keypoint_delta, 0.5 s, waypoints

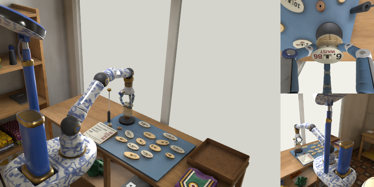R -49 940 1794, 1 100 0, -35 0 94, 58, tips 0 -36 146, 32 19 146, -32 18 146. Base. Camera 1960, 2 43 90, 100 -4 0

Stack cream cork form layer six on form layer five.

R491517500494501514505501486t500504499i493498499m507496498 B500500500
